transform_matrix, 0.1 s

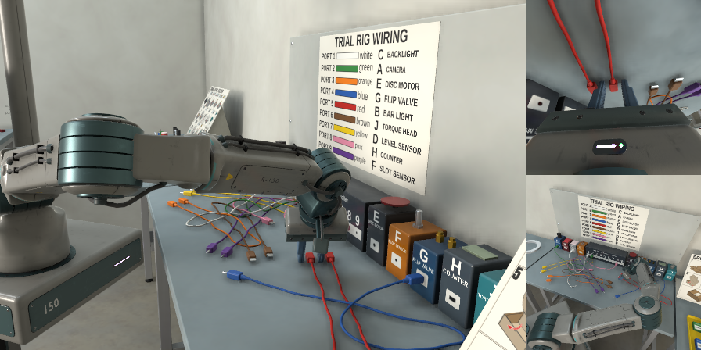R 572 203 866, -19 47 -86, -92 -38 0, 29. Base. Camera 768 -618 1237, -33 91 -24, 94 34 0
matrix: 0.329 -0.925 -0.191 0.572 -0.799 -0.381 0.465 0.203 -0.503 -0.001 -0.864 0.866; gripper: 0.029
base: 0.000 0.000 0.000

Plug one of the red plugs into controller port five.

matrix: 0.330 -0.925 -0.191 0.572 -0.799 -0.381 0.465 0.203 -0.502 -0.001 -0.865 0.865; gripper: 0.000
